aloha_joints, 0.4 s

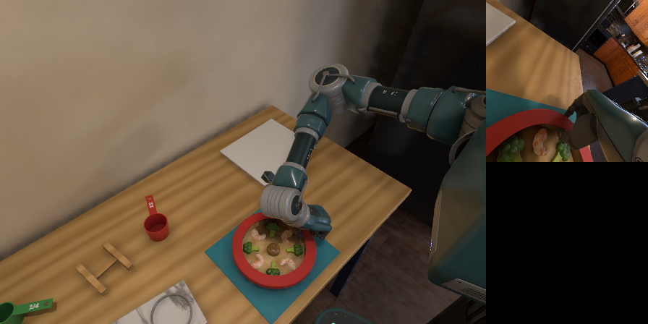R joints 77 23 -110 111 -86 98 41, 316 -61 863, -1 3 -100, -65 -76 -2, 12, tips 15 27 124, 15 63 125, 6 45 62, -10 43 56, -22 42 51. Torso joints 745. Base. Camera 262 422 1603, 32 -62 -72, -89 -46 0
[1.346, 0.395, -1.916, 1.933, -1.493, 1.709, 0.722, 0.12, 0.015, 0.027, 0.124, 0.015, 0.063, 0.125, 0.006, 0.045, 0.062, -0.010, 0.043, 0.056, -0.022, 0.042, 0.051, 0.745, 0.000, 0.000, 0.000]

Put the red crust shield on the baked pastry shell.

[1.335, 0.393, -1.923, 1.923, -1.508, 1.699, 0.718, 0.14, 0.015, 0.026, 0.124, 0.015, 0.065, 0.125, 0.006, 0.045, 0.063, -0.010, 0.043, 0.056, -0.021, 0.042, 0.050, 0.745, 0.000, 0.000, 0.000]
